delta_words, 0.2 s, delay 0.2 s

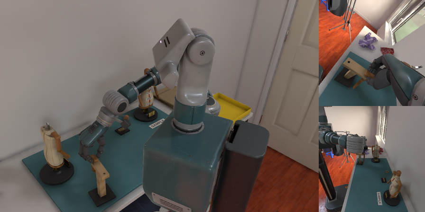R -202 714 756, -1 100 0, -79 0 -61, 16, tips 15 30 124, 24 61 125, 6 61 125, -10 40 63, -21 39 57. Base. Camera 891, 3 54 84, 100 -5 0

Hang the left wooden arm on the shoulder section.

R up 8 near 1 close 15t501513496i498492498m500493498r500500496l501500498 B500500500
